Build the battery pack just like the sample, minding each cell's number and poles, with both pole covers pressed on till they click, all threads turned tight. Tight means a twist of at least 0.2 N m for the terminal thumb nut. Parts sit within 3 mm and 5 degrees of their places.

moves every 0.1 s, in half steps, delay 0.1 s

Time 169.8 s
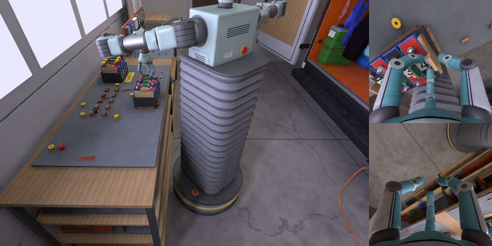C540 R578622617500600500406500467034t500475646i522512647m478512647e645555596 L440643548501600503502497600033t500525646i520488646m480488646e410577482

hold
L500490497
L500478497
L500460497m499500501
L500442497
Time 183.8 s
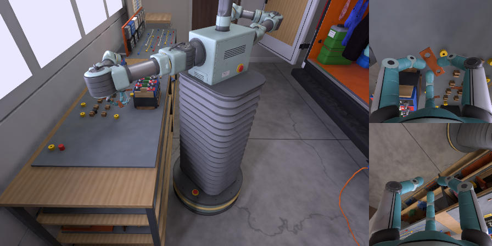C540 R578622617500600500406500467034t500475646i522512647m478512647e644574596 L417646481500600497412498453023t500523633i515490631m485490631e420580412

L561446648504564498500e427466654
L559452644504562498500
L557462637503558500500
L547482611503548500500
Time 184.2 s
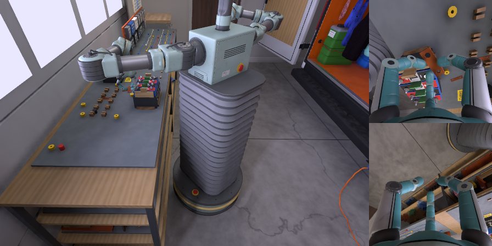C540 R578622617500600500406500467034t500475646i522512647m478512647e644574596 L425639501500600499402500482023t500523633i515490631m485490631e409575436

L535500581503536500500
L521512545
L509514520
L503510505
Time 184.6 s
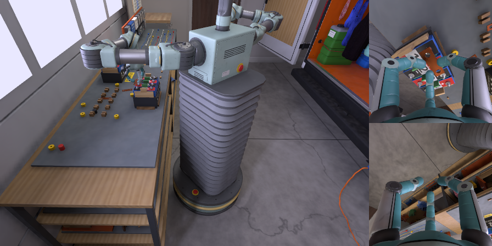C540 R578622618500600500406500467034t500475646i522512647m478512647e644574596 L431639514500600499400500501023t500523633i515490631m485490631e407575449

L501508498
hold
hold
hold
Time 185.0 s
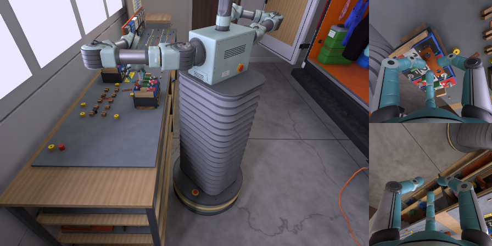C540 R578622617500600500406500467034t500475646i522512647m478512647e644574596 L431640515500600500400500502023t500523633i515490631m485490631e407575449

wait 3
L498498496
Lt500495497i499502499
hold
hold
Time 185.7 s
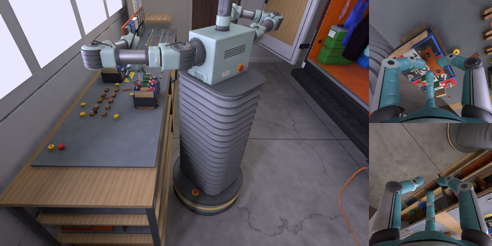C540 R578622617500600500406500467034t500475646i522512647m478512647e644574596 L430640515500600500400500502023t500523633i515490631m485489631e407575449

hold
L501500498
L504502498500498500500
L504504498
L504506498
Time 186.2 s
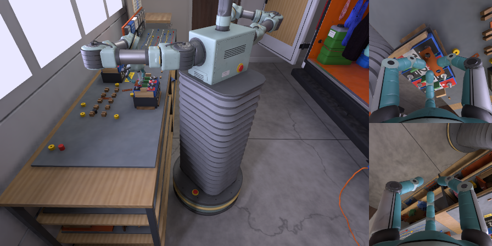C540 R578622617500600500406500467034t500475646i522512647m478512647e644574596 L431641515500600500400500501023t500523633i515489631m485489631e407576449

L501506498
L501506498
L501508498
L501508498
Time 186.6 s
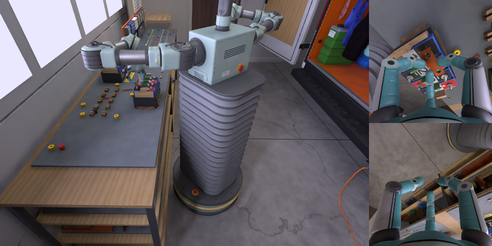C540 R578622617500600500406500467034t500475646i522512647m478512647e644574596 L431642515500600500400500501023t500523633i515489631m485489631e407576449

L500508497
L500506497
L500506497
L501508498
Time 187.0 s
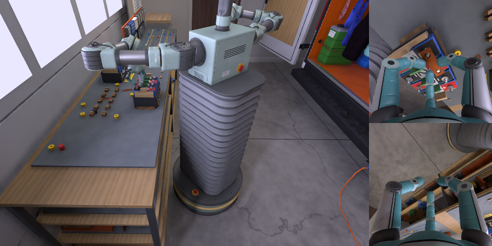C540 R578622617500600500406500467034t500475646i522512647m478512647e644574596 L431644515500600500400500501023t500523633i515489631m485489631e407577449

hold
hold
hold
hold
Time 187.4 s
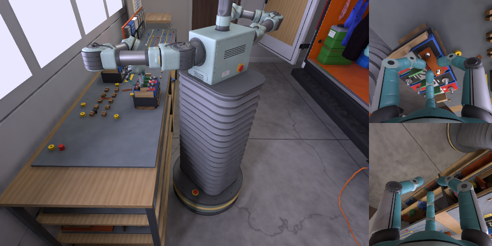C540 R578622617500600500406500467034t500475646i522512647m478512647e644574596 L431645515500600500400500501023t500523633i515489631m485489631e407578449

hold
Lt500499498i502501500m498501500
Lt500504500i508498501m492498501
Lt500508499i512495501m488495501
Lt500508500i511495501m489495501
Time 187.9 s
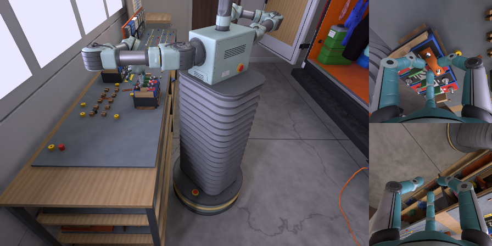C540 R578622617500600500406500467034t500475646i522512647m478512647e644574596 L431645515500600500400500501032t500526633i520488632m481489631e407578449

Lm490495502
Lm491496502
L501498498i504498501m492496502
Lm492497502
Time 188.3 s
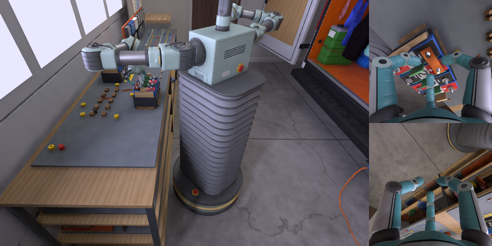C540 R578622617500600500406500467034t500475646i522512647m478512647e644574596 L431644515500600500400500501045t500531633i526485632m474484632e407577449

L500498497i503499501
L498492499
L498472503500504500500m497499501
L491452511500512500500m498500501
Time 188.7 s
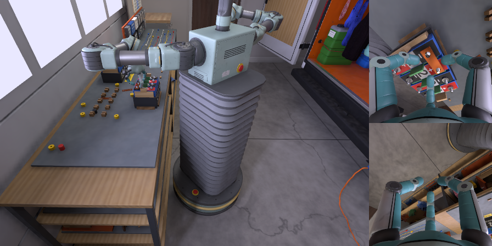C540 R578622617500600500406500467034t500475646i522512647m478512647e644574596 L431643515500600500400500501050t500531633i528484633m469483633e407577449

L471440536502534501500i499500500m501501500
L450444560503560502500m504502500
L432464586505582504500m504502499
L421486600505596504500e498474580
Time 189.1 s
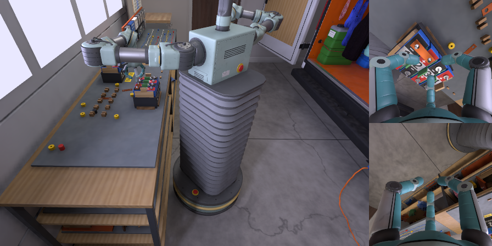C540 R578622617500600500406500467034t500475646i522512647m478512647e644574596 L424635523500600501404499526048t500531633i528484633m471484633e406572454

L414502608505602504500e500476587
L410508610505604507500e502486594
L409514609507606508500e506494596
L411526606507604508500
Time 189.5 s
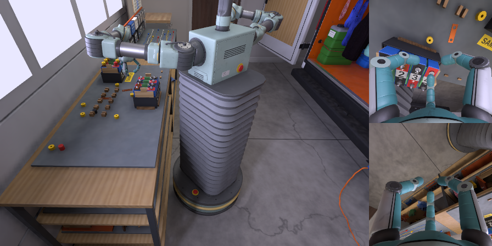C540 R578622617500600500406500467034t500475646i522512647m478512647e644574596 L411636540499600504432497573047t500531633i527484633m473485633e407569468

L425560591505592507500
L439596574505574507500
L461626546503546505500
L480638522502524504500
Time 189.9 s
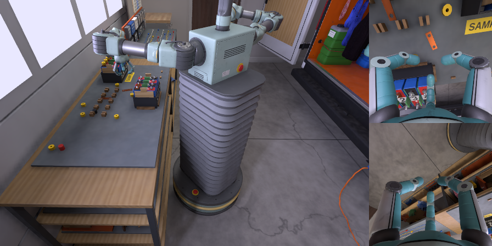C540 R578622617500600500406500467034t500475646i522512647m478512647e644574596 L400648554499600506470494595047t500531633i527484633m473485633e408575481

L495622503
R501496496 L500596497
L501562496
L502536497
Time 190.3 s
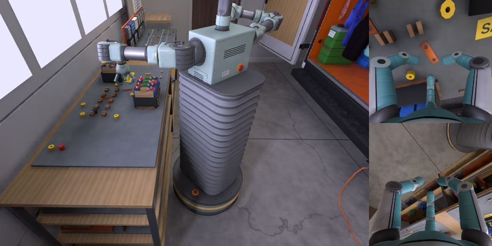C540 R578622617500600500406500467034t500475646i522512647m478512647e644574596 L399666555498600507474493596047t500531633i527484633m473485633e409585484

L501518498
L501508498
hold
hold
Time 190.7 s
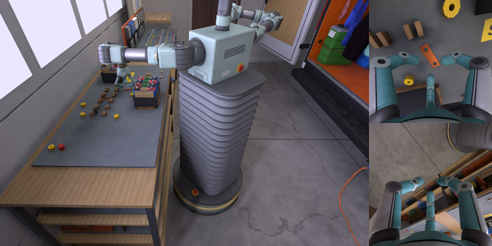C540 R578622617500600500406500467034t500475646i522512647m478512647e644574596 L399668555498600507473493596047t500531633i527484633m473485633e409586484

hold
L502510497
L501520496
L501532496
L501536496
L502538497
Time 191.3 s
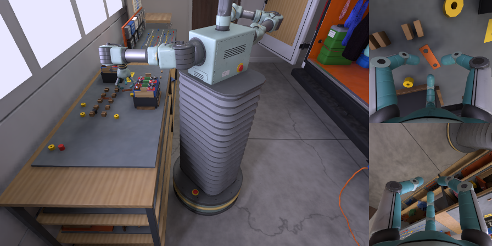C540 R578622617500600500406500467034t500475646i522512647m478512647e644574596 L399673554498600507473493596047t500531633i527484633m473485633e409589485

L502534497
hold
L500512497
hold
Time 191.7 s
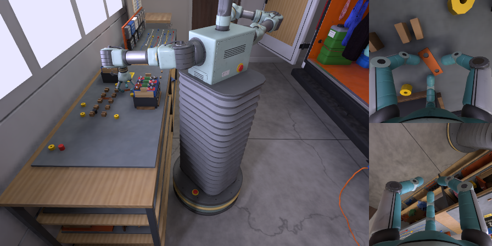C540 R578622617500600500406500467034t500475646i522512647m478512647e644574596 L399677554498600507473493596047t500531633i527484633m473485632e410592485

Li500501500
hold
hold
Lt500496500i496503500m504502500
hold
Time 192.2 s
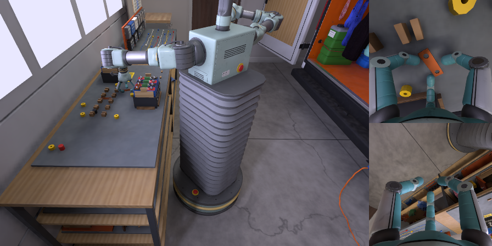C540 R578622617500600500406500467034t500475646i522512647m478512647e644574596 L399677554498600507473493596046t500531633i527484632m473485632e410592485

hold
Lt500494500i496502500m504502500
Li496502500
Lm504502501
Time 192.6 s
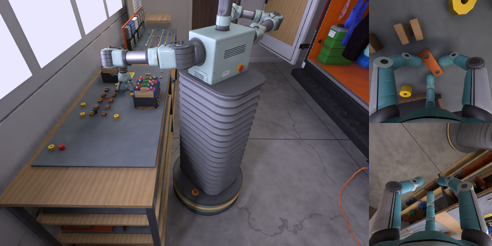C540 R578622617500600500406500467034t500475646i522512647m478512647e644574596 L399677554498600507473493596034t500523633i522487632m477487632e410592485

Lt500497500i496502501m504502501
Li497502501
Lt500497500i496503500m504502500
Lt500502500i500501500m504503500
